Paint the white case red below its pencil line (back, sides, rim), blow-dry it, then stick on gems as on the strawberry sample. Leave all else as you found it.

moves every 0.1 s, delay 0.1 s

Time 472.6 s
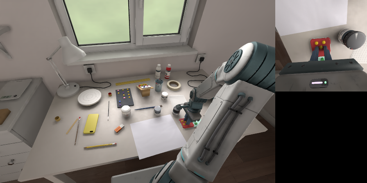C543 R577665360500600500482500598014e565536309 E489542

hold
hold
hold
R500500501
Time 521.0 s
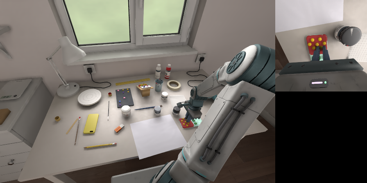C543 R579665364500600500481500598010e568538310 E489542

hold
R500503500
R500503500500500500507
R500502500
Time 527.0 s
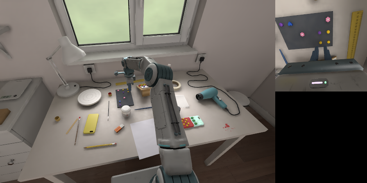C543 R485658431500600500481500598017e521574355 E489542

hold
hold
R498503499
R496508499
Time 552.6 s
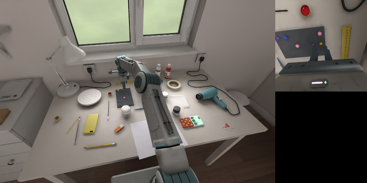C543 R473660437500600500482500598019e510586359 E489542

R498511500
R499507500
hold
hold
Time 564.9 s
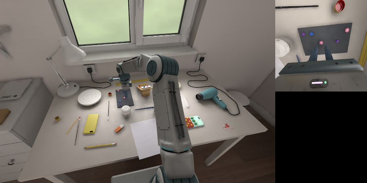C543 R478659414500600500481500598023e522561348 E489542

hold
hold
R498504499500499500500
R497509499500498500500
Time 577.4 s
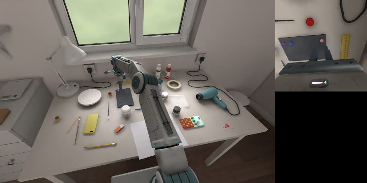C543 R466658435500600500480501598021e507587358 E489542

R500500501
hold
hold
hold
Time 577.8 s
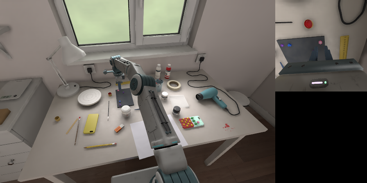C543 R465658435500600500480500598021e505589358 E489542

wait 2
R498503499
R495508498500499500500
R494513497500498500500
R495515498
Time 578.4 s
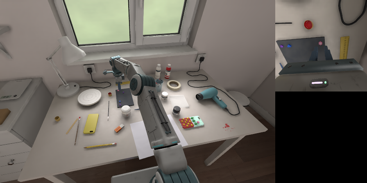C543 R464660435500600500480500598021e505589358 E489542

R497512499
R498507499
R500503500
hold
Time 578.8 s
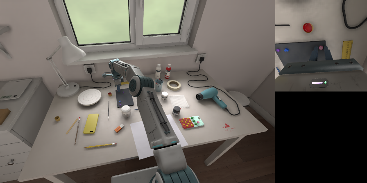C543 R462665434500600500478500598021e504591359 E489542

hold
R500500500500499500490
hold
R500500500500500500500
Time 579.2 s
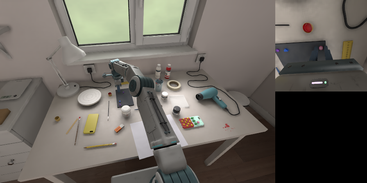C543 R462665435500600500478500598020e504591359 E489542

hold
hold
R500500500500500500493
R500500500500500500493
R500500499500500500494
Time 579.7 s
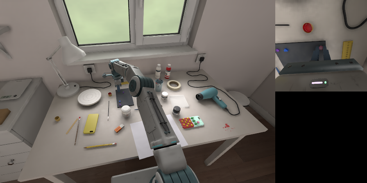C543 R462665435500600500478500598013e504591359 E489542

hold
hold
hold
hold
R501495500
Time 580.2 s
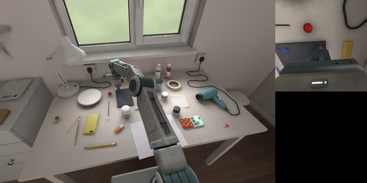C543 R462665434500600500478500598013e504591359 E489542

R504489499
R514480493
R526475487
R536472482
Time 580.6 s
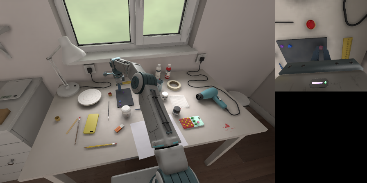C543 R468658432500600500478500598013e510581357 E489542

R541473479e539453484
R543473477e539456481
R544472477
R544473477
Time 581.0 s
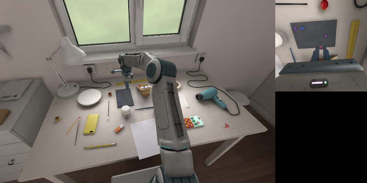C543 R485647423500600501478499598013e526562349 E489542

R544474478500501500500
R545479477
R545485477
R546493476
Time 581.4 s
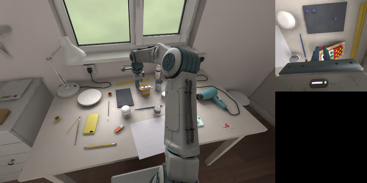C543 R502639414500600501479499598013e534551340 E489542

R547498477e525483476
R548503476e525486478
R548507476
R548509476499501500500
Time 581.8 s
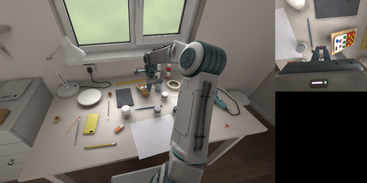C543 R521638404500600501479499598013e545543329 E489542

R548510476
R548510476
R547510476
R547510476e518495482
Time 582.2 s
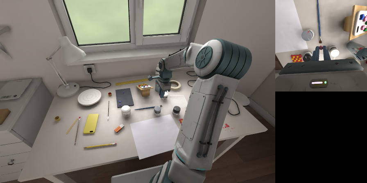C543 R542643394500600500480500598013e552538321 E489542

R548511476e519496482
R548510476e518497483
R547510476500501500500e517498485
R547512476e517500486
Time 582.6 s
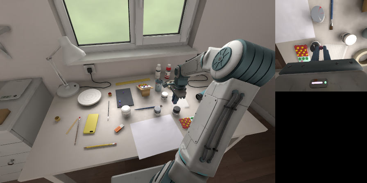C543 R561647384500600500480500598013e560537313 E489542

R547514477e518502488
R545516477e519504491
R544518478e520505492
R541520479e521507494
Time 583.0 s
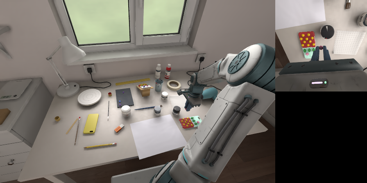C543 R581653374500600500481500598013e567537308 E489542

R537520481e520509496
R526517487e515508498
R514513493
R505507498
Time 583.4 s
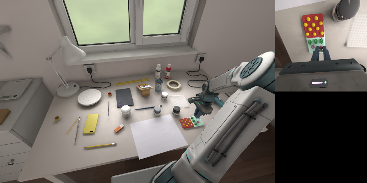C543 R594661367500600500481500598013e575541306 E489542

hold
hold
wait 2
R500502500
R500504499500501500500
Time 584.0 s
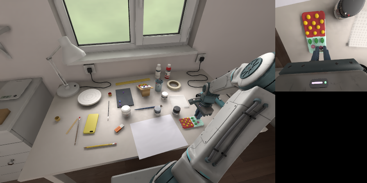C543 R595662367500600500481500598013e576541307 E489542

R500507499
R500509499
R500508499
R500505500
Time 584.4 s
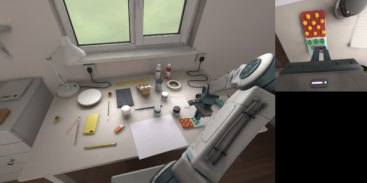C543 R595665367500600500481500598013e577543308 E489542

hold
hold
R500503500
R500502500500500500505
hold
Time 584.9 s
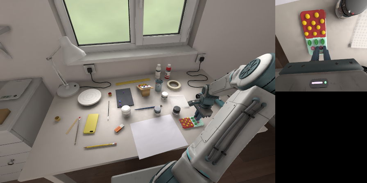C543 R595665367500600500481500598013e577543309 E489542

R500502500500500500510
R500502500500500500504
hold
hold
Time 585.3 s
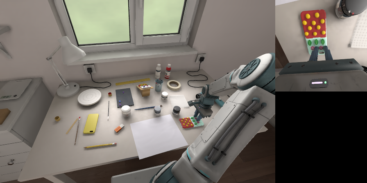C543 R595665367500600500481500598018e577543308 E489542

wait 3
R500500500
R500497500
R500494500
R500493500
R500496500
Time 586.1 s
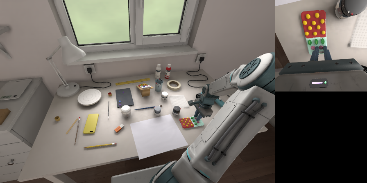C543 R595663367500600500481500598017e576542307 E489542

hold
hold
R500500500500500500492
hold
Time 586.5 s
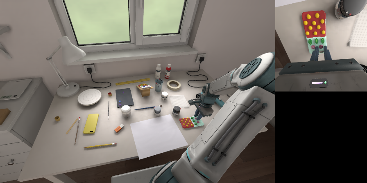C543 R595663367500600500481500598017e576542307 E489542

hold
hold
R499501500500500500492
R499503500
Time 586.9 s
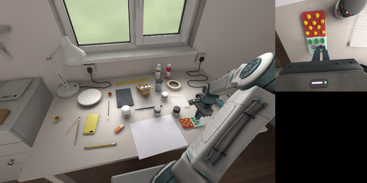C543 R595663367500600500481500598000e576542307 E489542

R500504500
R500503500
R500504500
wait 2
R499498500
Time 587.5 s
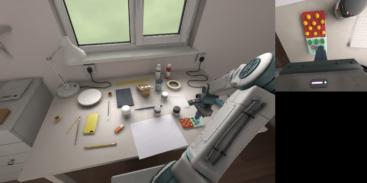C543 R595663367500600500481500598000e576542308 E489542

R496492501
R485482504
R473476508500500500510
R463475512500500500506e479487497
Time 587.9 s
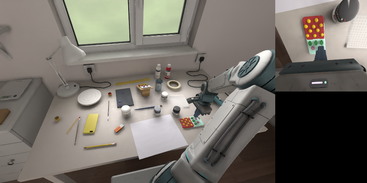C543 R590659368500600500481500598000e574540307 E489542

R457478513500500500497e479488498
R454482514
R452488514500500500504
R452494514
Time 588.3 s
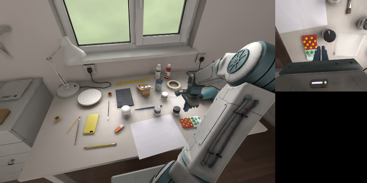C543 R573650373500600501481500598006e565535306 E489542

R452498514500500500503
R451500515
R451501515
R451501515e488505516
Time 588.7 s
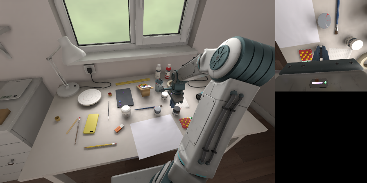C543 R552649380501600501481500598008e556534311 E489542

R451501515500500501504
R451501515
R451501515
R451502515500499500500
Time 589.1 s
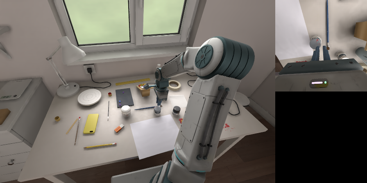C543 R529650387500600500481500598012e548537320 E489542

R451504515500499500504
R450506515
R451508515e481514523
R451508515e481516523
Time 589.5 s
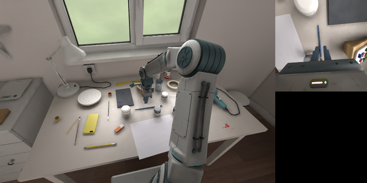C543 R511652392500600500481500598016e541540326 E489542

R451508515500500500504e478517522
R451508515e475518521
R451508515e474519520
R452508515
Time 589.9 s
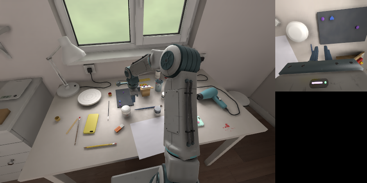C543 R490655399500600500481500598020e532547336 E489542

R453508514
R463506511
R475504507501500500503
R488502504
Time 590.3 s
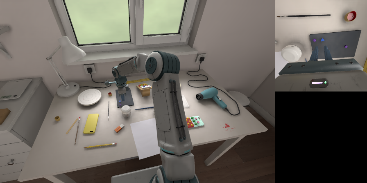C543 R473658404500600500481500598020e521555343 E489542

hold
hold
hold
hold
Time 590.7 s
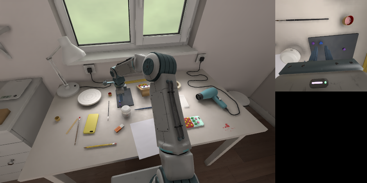C543 R471658404501600501481500598023e518557344 E489542

R498503500
R496508499
R495513499
R495515499
R497512500500501500500
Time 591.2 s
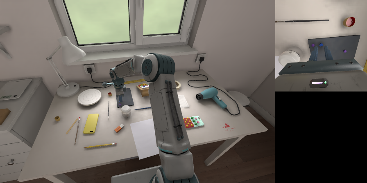C543 R469661404501600501481500598023e517558345 E489542

R499507500
R500502500
hold
R500500500500500501488
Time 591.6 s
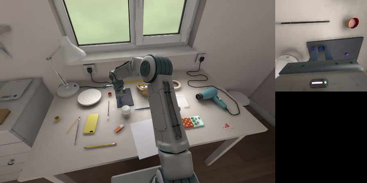C543 R468665404501600500481500598023e516560346 E489542

hold
R500500500500500500500
hold
hold
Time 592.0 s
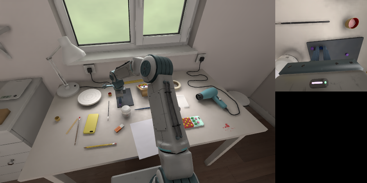C543 R468665404500600500481500598013e516560346 E489542

hold
R500500500500500500494
R500500500500500500494
R500500500500500500494
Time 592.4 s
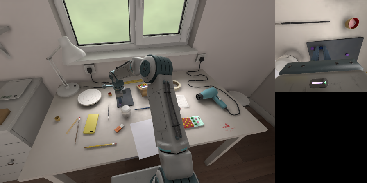C543 R468665404500600500481500598013e516560346 E489542

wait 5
R501495500
R504491499
R516487495e514488494
R528485491e523482489
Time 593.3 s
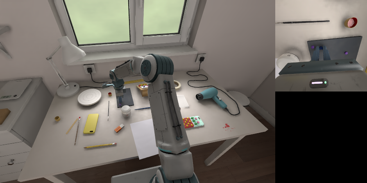C543 R470662404500600501481500598012e517559345 E489542

R541485487
R547488484
R550490483
R551490483
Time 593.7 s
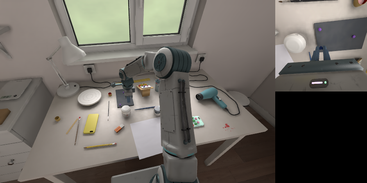C543 R487657398500600501481499598012e527550339 E489542

R551490482
R551490483e528483476
R551490483
R551490483
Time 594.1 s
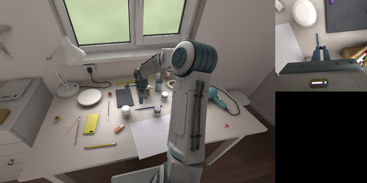C543 R511652390500600501481499598012e541540326 E489542

R550491483
R550494483
R551497484
R551498483e520493481
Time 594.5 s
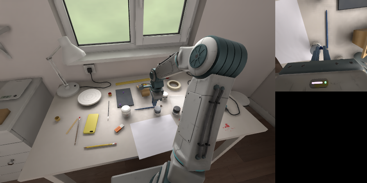C543 R529650384500600501481499598012e547536319 E489542

R551499483
R551499483
R551499484
R551500483
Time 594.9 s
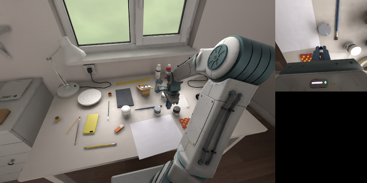C543 R551649377500600501481499598012e554533311 E489542

R550501483
R550502483e519502487
R549505484
R548510484500500500500
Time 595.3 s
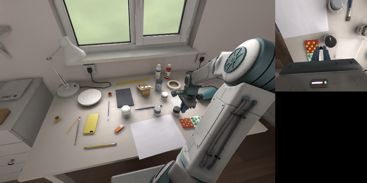C543 R572650369500600500482500598012e561533305 E489542

R546514485
R546516485
R544518486
R539518487
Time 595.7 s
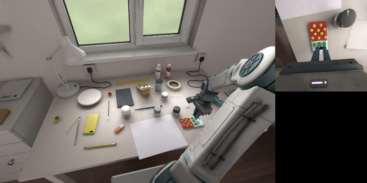C543 R591656363500600500481500598012e570536302 E489542

R526515491
R513511495e513508500
R505506499e507504500
hold
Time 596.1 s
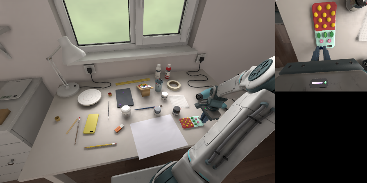C543 R601662360500600500481500598012e578541302 E489542

hold
hold
hold
R499502500
R499504500
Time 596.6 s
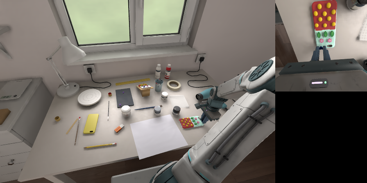C543 R601662360500600500481500598012e578541302 E489542

R499507500500501500500
R499509500
R499508499500501500500
R500505499
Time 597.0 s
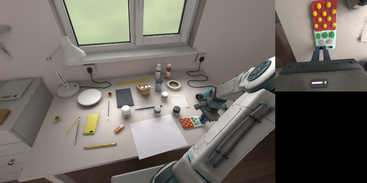C543 R601665360500600500482500598012e579542304 E489542

hold
hold
hold
R500503499500500500506
hold
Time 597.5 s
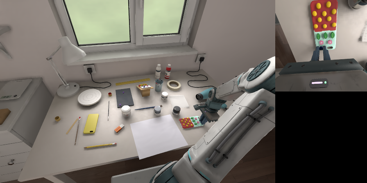C543 R601665360500600500483500598012e579542304 E489542

R500503499500500500510
R500503499500500500504
hold
hold
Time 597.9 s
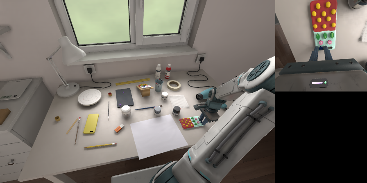C543 R601665360501600501483500598016e579542304 E489542

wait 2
R500502500
R500500500
R500497500
R500494500
R500493500
